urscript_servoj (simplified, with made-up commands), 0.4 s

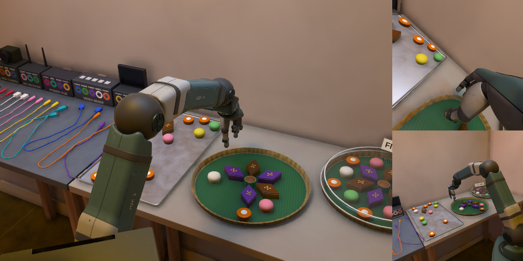R joints 44 28 85 34 -1, 529 -427 74, -6 4 -100, 73 -68 -6, 31, tips 15 15 124, 15 79 125, 7 44 74. Torso joints 477. Base. Camera -579 -85 849, 82 -17 -54, -22 -97 -3
servoj([0.7606, 0.4900, 1.4782, 0.5922, -0.0216])
rq_move(172)
set_thumb([0.015, 0.015, 0.124])
set_index([0.015, 0.079, 0.125])
set_middle([0.007, 0.044, 0.074])
set_torso([0.477])
set_base([0.000, 0.000, 0.0000])

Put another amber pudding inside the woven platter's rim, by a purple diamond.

servoj([0.6110, 0.5981, 1.3116, 0.5874, -0.1802])
rq_move(171)
set_thumb([0.015, 0.016, 0.124])
set_base([0.000, 0.000, 0.0002])
